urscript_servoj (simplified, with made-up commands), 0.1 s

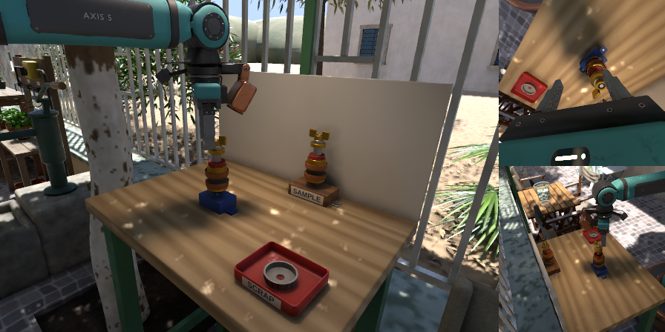R joints -11 -7 98 0 89 22, 571 95 191, 1 0 -100, 19 98 0, 75. Camera 369 -516 366, 42 84 -35, 90 -45 2
servoj([-0.1859, -0.1290, 1.7079, -0.0055, 1.5567, 0.3776])
rq_move(82)

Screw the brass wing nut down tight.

servoj([-0.1730, -0.0530, 1.6344, 0.0061, 1.5596, 0.2774])
rq_move(80)
